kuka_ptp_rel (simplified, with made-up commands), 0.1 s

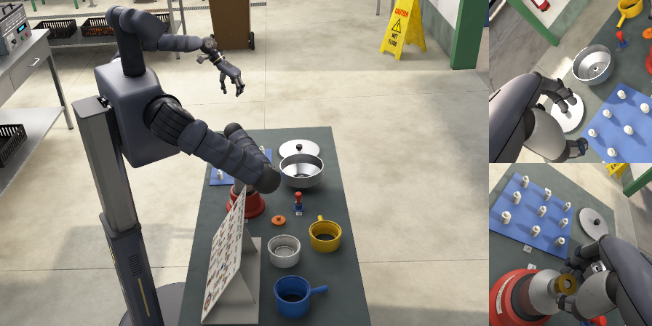R joints 47 28 -83 114 26 -64 43, 404 30 221, -1 -1 -100, 71 71 -1, 23, tips 15 26 124, 24 64 125, 6 64 125, -10 43 56, -22 42 51. L joints 92 69 -103 90 119 -51 -47, 539 342 365, -2 -2 -100, -57 82 0, 47, tips 15 -15 124, 24 -78 126, 6 -78 126, -10 -40 66, -21 -39 60. Torso joints 850. Base. Camera -337 -1480 1336, 37 74 -55, 87 -49 -7

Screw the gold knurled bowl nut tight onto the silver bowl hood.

R: PTP_REL {A1 -1.82, A2 -1.89, A3 0.92, A4 -0.07, A5 -3.79, A6 -5.06, A7 5.24}
R: GRIP(7.7)
L: PTP_REL {A1 -0.02, A2 -0.01, A3 0.01, A4 -0.05, A5 0.04, A6 -0.01, A7 -0.06}
